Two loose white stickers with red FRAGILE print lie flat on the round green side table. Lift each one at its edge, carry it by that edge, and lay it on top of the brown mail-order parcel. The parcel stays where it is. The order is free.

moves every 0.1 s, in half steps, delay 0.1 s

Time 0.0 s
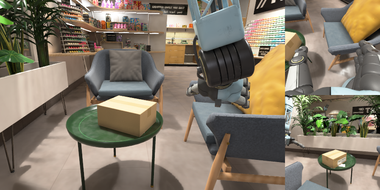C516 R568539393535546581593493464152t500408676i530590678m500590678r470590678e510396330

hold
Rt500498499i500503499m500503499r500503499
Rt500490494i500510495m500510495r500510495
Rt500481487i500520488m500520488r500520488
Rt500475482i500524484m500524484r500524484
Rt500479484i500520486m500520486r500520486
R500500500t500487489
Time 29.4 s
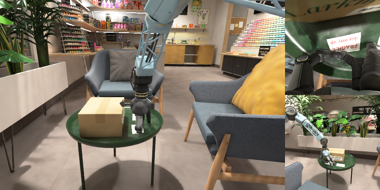C516 R501601442500600501514499599000t500490656i530607670m500506657r470607670e530454359

R499472502i500493504r500492504
Ri500493504
Ri500495502r500494503
R500496500t500514491i500493503m500480486r500491504
R500488500t500510494i500491504m500485491r500491504
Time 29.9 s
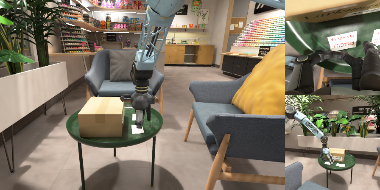C516 R501597442500600500514500599000t500490656i530598675m500506657r470598675e531452358

R500480500t500506496i500491504m500490495r500491504
R502474501t500502498i500491504m500496498r500491503
R502474501t500498500i500491503m500502501r500491503
R500484500t500497500i500500499m500504502r500501499
Ri500511495r500512495
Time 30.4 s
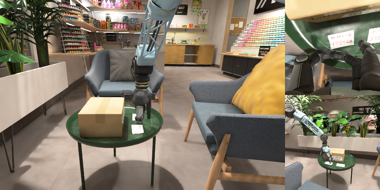C516 R501591442500600500514500599000t500487657i530586680m500508658r470585680e532448357

Rt500500499i500518492m500501500r500519492
Rt500508495i500517492m500488492r500518492
R500502500500496500500t500510495i500511494m500485491
R503510499500488500500t500502498i500511493m500496497r500511493
R505520499500482500500t500488502i500515490m500513502r500514490
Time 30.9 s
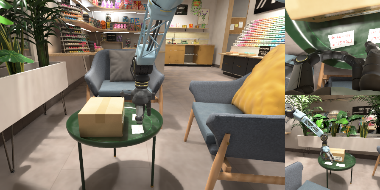C516 R501592442500600500511500599000t500489655i530606671m500506656r470606671e532449357

R507526500500476500500t500482502i500515489m500521503r500515489
R507528500500474500500i500512491m500520503r500513490
R505528499500476500500t500490501i500507494m500512502
R505526499500480500500m500504501
R503526499500488500500t500499501i500502498m500500501
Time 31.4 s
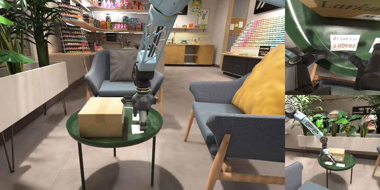C516 R503599441500600500490500599031t500472657i530623658m500527660r470624658e533451361

R502528501
R500528500t500501501m500499500
R500526500t500501500m500499500
R498522499t500501500
R500518500t500501500m500499500
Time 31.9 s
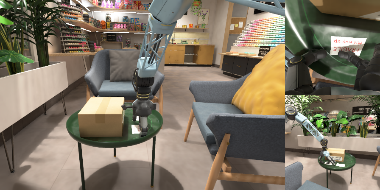C516 R503606442500600500486500599030t500472657i530625657m500525659r470624657e532456364

R500514500m500499501
Rt500501501
Rt500501501
R501512498i500500501m500499501
Rt500505499i500495504m500491497r500497503
R501514498t500512496i500493506m500482492r500494505
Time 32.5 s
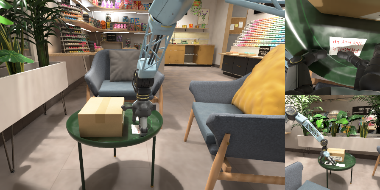C516 R503606442500600500486500599026t500473657i530625656m500523659r470624657e532456364

Rt500518492i500491508m500474485r500493506
Rt500517493i500491507m500477487r500492506
R502508497t500514495i500490507m500484493r500492506
R502508497t500512496
Rt500513495i500492506m500485494r500492506
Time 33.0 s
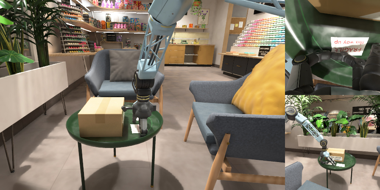C516 R503607442499600502486498599000t500486653i530619662m500505652r470619661e532456363

Rt500515494i500492506m500482491r500492506
R500508496t500515493m500481490
Rt500515492m500480488r500492506
Rt500516492i500492506m500479487r500492506
R500500500500500500500t500516491m500478486
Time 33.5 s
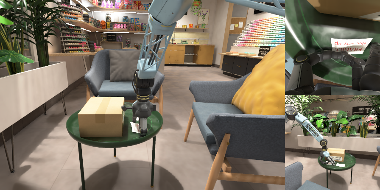C516 R503607442500600502487498599000t500488655i530617663m500505655r470618663e532456363

hold
Rt500516490i500492505m500477485r500492505
Ri500492505r500492505
Ri500492505r500492505
Rt500517489i500492505m500476484r500492505
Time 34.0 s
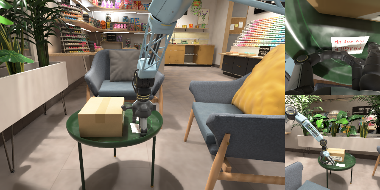C516 R503606443499600504486496599000t500489656i530612667m500506656r470612667e532455362

Ri500492505r500492505
Ri500492505r500492505
Rt500516489i500494504m500477484r500494504
R500496496t500509494i500498501m500486491r500498501
R500486496t500494500i500505496m500505500r500506496
R499478502494504499500t500484501i500513490m500519503r500512491
R498474508494506499500t500483502i500515488m500521504r500515489
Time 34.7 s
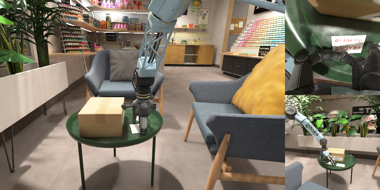C516 R503603442500600503487497599002t500485657i530614666m500510657r470615665e532454362

R496480511494512499500t500487501
R496486511493514500500t500493501
R496494507494510499500
Rt500498500r500502498
Rt500499500
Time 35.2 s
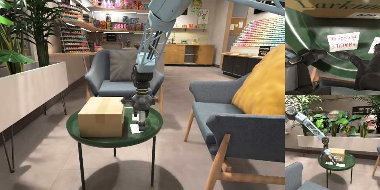C516 R502600445501600498496502600031t500472658i530624657m500527660r470623659e533455363

hold
R500500500501498503500r500503497
R498510499501492505500
R496522500504486509500
R497530501503488506500
R499526502502494504500
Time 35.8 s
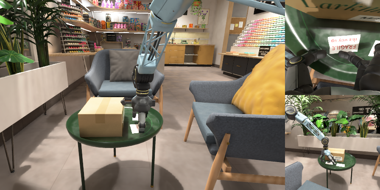C516 R501603444497600499490500600032t500471658i530624657m500527660r470622659e534455365

R497524501e506510513
R500518500e505508512
hold
R501514498500500500500
hold
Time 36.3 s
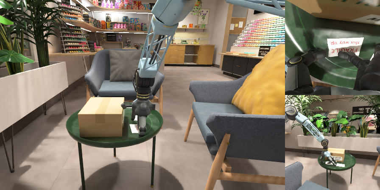C516 R501606445495600500487499599031t500471657i530624657m500526659r470622659e535456367

Rt500500502
Rt500501502m500500502r500502498
R501514503503500499500t500504501m500496501
R500514507504500500500
R499514509504500500500m500496501r500503497
R501514510506500501500m500496501
R501514510506500501500t500502502m500496501
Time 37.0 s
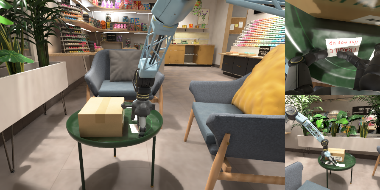C516 R501606445495600502487498599023t500474656i530624657m500521659r470621660e535456367

R501514510506500501500m500497501
R501514510507502500500t500502502m500496501
R502514508507502500500t500502503m500496501
R501516505506500501500t500503503m500496501
R502516504506500501500m500495500
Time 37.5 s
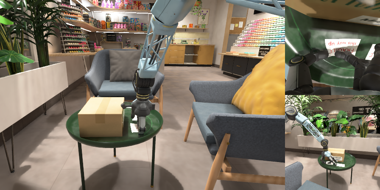C516 R500606447495600506487493599016t500477655i530624657m500516660r470621660e534456366

Rt500503502m500495500
R502514501t500503502m500495500
R502514501503500499500m500495500
R502514501t500502502m500495500
R502514501503500499500t500503502m500501500
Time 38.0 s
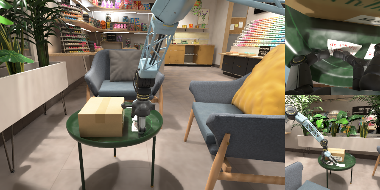C516 R500606448494599508487491599007t500481656i530624657m500511660r470621660e534455366

Rm500501500
Rt500501501i500499501m500494497r500503497
Rt500507497i500496503m500482490r500500499
Rt500513493i500494505m500473482r500496503
Rt500515493i500492506m500474482r500494505
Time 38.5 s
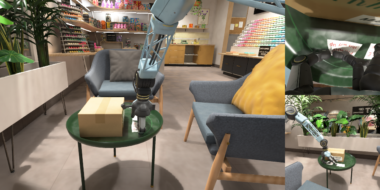C516 R500607448494599509487490599000t500485654i530622658m500506657r470618662e534455365

Ri500492506r500494504
Rt500515494i500492506m500476483r500496503
Rt500515493i500492505m500475482r500496502
R502504501i500492505r500495503
R501500498t500516492i500492505
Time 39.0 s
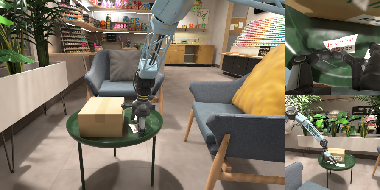C516 R500607448494599509487490599000t500485655i530612666m500505658r470610669e534455365

R501492498i500494504m500474481r500494504
R500480500t500517491i500494504m500473480r500494504
R500464500i500494504
R500452500t500517490i500493504m500472479r500499501
R502438501t500518489i500493504m500472478r500501499
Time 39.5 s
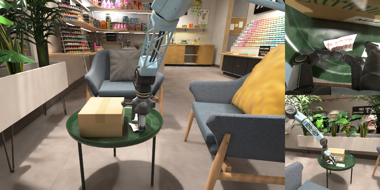C516 R501602448494599510487490599000t500486657i530602672m500505660r470603673e535452364

R502440501i500494503m500471478r500502498
R500464500m500471477r500504497
hold
R500502500t500519488r500508495
hold
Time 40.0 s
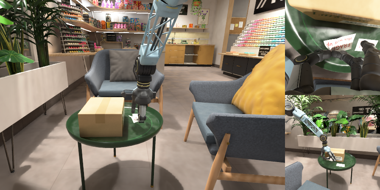C516 R501592448494599510487490599000t500486657i530595676m500505660r470602674e536445361

R500488500
R500454500m500470476
R500420500
R502402501
R496402500
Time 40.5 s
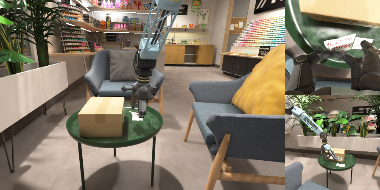C516 R501582448494599510487489599000t500486658i530594676m500505661r470604673e538440358

R484402500
R462416498501502498500
R433444496504506498500
R411472494506508497500
R398490491506508497500
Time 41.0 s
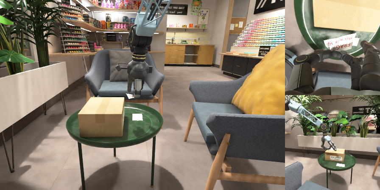C516 R490559448495599512490488599000t500486658i530594676m500505661r470604673e536433348

R397496490505508499500
R398502491507510500500
R399502494508510498500e443572471
R397504490508508498500e439584469
R402516485507508500500e444586472
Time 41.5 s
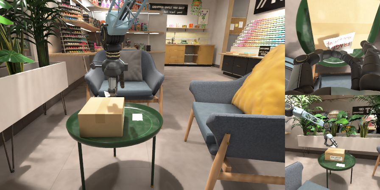C516 R466558446499598517498483598000t500486658i530594677m500505661r470604673e524446343

R423538478504506500500
R446558473504502500500
R475560476
R492548479
R499534486
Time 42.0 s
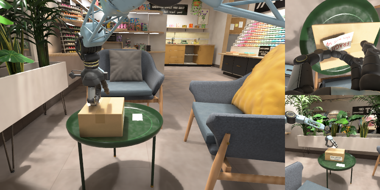C516 R448569441501598522501478598000t500486658i530594677m500505661r470604673e514464338

R499522490
hold
hold
hold
hold
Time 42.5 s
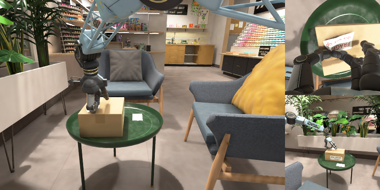C516 R448574438500598522501478598000t500486658i530594677m500505661r470604673e513465337

Rr500505497
R500496500t500513491i500506497m500478482
R500494500t500500497i500517491m500499493r500509494
R500492500t500488500i500522487m500517498r500514489
R502490501t500484502i500520487m500522500r500511491
R502486501t500484503i500515489m500522503r500508493
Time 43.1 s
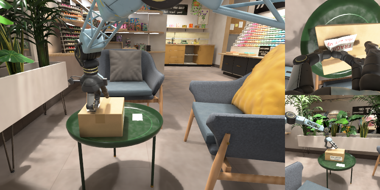C516 R448573439500598522501478598000t500485656i530608669m500507657r470612668e513465337

R505470503t500491502i500510492m500511502r500506495
R513456510t500497500i500506495
R536458533496498500500
R562478553491494499500t500500499r500506495
R577494566488492500500
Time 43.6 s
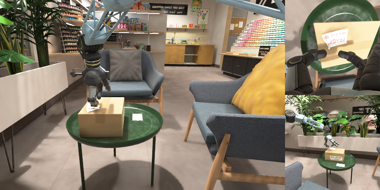C516 R451565441500598521501479598032t500471658i530624658m500527660r470616664e516460338

R581500568487492499500
R581506571488492497500r500505496
R581504571489490498500r500505496
R581504568488490500500r500505496
R582506569488492500500r500504497
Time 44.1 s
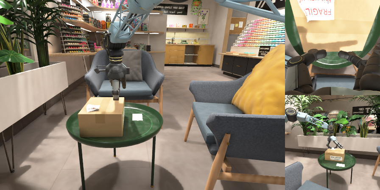C516 R472565459500599510492490599032t500471658i530625657m500527660r470621660e526458356

R581508568489492498500
R577514566489492498500
R566538557491494499500
R551566544493496500500
R526590522
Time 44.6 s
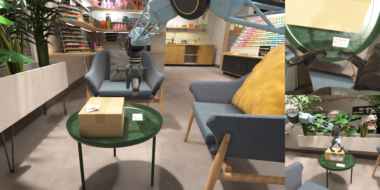C516 R493569477500600500485500599032t500471658i530625657m500527660r470624658e538466375

R509598508
R498590499
R500570500
R500538500
hold
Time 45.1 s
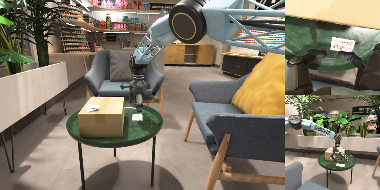C516 R497593479500600498484502599032t500471658i530625657m500527660r470624658e539481381

R500500500
hold
R500504500
R502520504502496504500e509496505
R506542506504492509500e524490519
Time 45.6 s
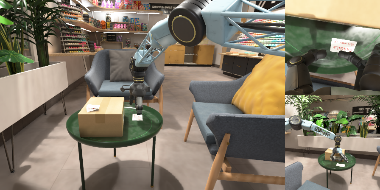C516 R496594479500600499484501599032t500471658i530625657m500527660r470624658e538481381

R508550507504492509500e529496526
R502548504e520512521
R499540502501498503500
R499532502
R502518501
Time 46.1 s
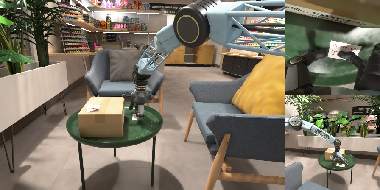C516 R497606481495600501479498598032t500471658i530625657m500527660r470624658e543483386

hold
Rm500500501
Rm500499500
Rt500502500i500498502m500495499r500499501
R502514501503500499500t500508498i500495504m500487495r500496503
R500512504t500514495i500493506m500478489r500494505
R499512509504500500500t500518494i500492507m500475486r500492507
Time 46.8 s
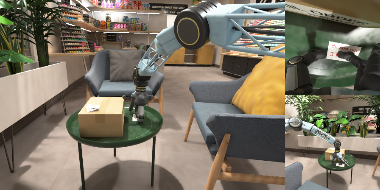C516 R497607481494600501479498598025t500473655i530623659m500522658r470622659e543484386

R498510511506500501500t500516495i500492506m500480490r500492506
R499508509t500513496i500492506m500487496r500492506
R500508507502500501500t500512497i500493505m500488497r500491506
R500510504502500501500t500514495m500485494
R501510503500500500500t500515494i500498501m500483491r500496503
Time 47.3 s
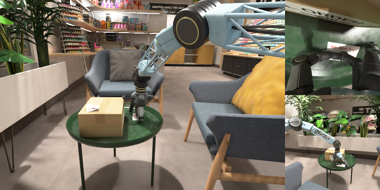C516 R497607484493600507479492597000t500487654i530609669m500505653r470611668e542483385

R500512500498500499500t500515493m500481489r500498502
Rt500515493i500501499m500480489
R501512498m500479488
R500502500500500500500t500515492
Rm500478487
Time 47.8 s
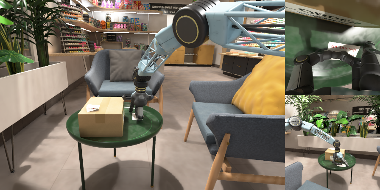C516 R496607484493599509480490597000t500489655i530605672m500505655r470610669e542483385

Rt500516491i500503498m500478486r500498501
Rr500498501
Rm500477485r500498501
R500502500t500514491i500504497m500479487
R500494500t500503497i500506496m500493495r500504497
R501488498t500487502i500513491m500514502r500513490
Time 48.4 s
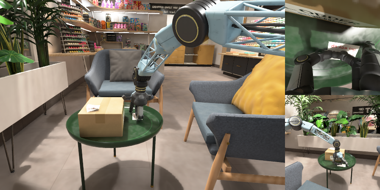C516 R496606484493599509480490597000t500489656i530604673m500506656r470607670e542483385

R501484498t500479503i500520485m500525504r500517487
R503484499498500499500t500480503i500516487
R503486499497498498500i500509493
R504490500497498498500i500505495
R504494500497500498500
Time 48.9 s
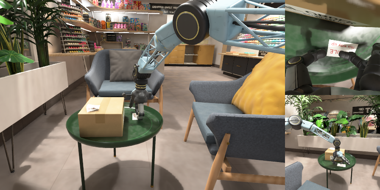C516 R497603484494600507479492597037t500469659i530622659m500529660r470624657e542481385

R507498500495500497500t500499500
R505500499495498497500t500500499
R504502500497498498500
R504504500497500498500
R504508500
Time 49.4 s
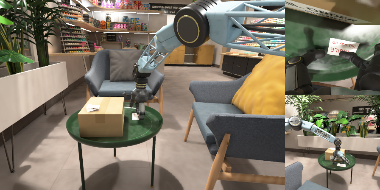C516 R498603484496600504478495597039t500467658i530625657m500530660r470624657e543483386

R503512499498500499500
R500512500
R500514500
R500514500
R500516500
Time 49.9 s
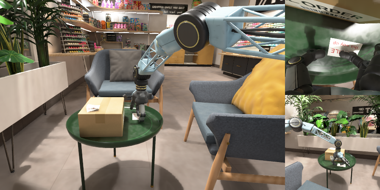C516 R499606484497600502478497597039t500467658i530625657m500530660r470624657e544486387

R500518500
R500522500
R500524500t500500502
R500524500
Rt500500503
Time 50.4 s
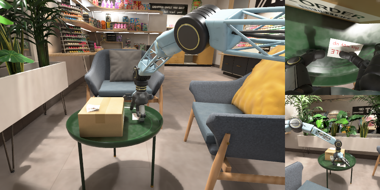C516 R499607484497600502478497597039t500467656i530625657m500530659r470624657e544488387

hold
Rt500501504m500501502
R500524500t500502503m500498502
R499524502t500504502m500496501
R500526504
R500526504m500496501
R500526504t500503502m500496501
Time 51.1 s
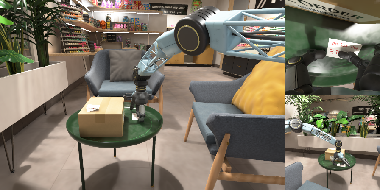C516 R498607484497600502478498597034t500469656i530625657m500526659r470624657e544489388

R500526507
R500526507503500499500t500497503m500497502
R500526507503500499500m500497502
R500526507502500501500m500497501
R501526505m500496501
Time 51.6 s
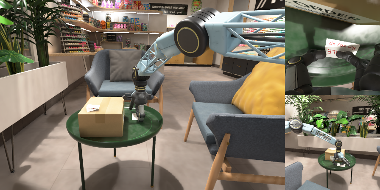C516 R498607486497600504477496597027t500469655i530625657m500520659r470622659e544490388

R503526506502502501500m500496501
R503526506503502502500m500496501
R503526506503502502500m500496501
R503524506503502502500m500496501
R504524505506502501500m500496500
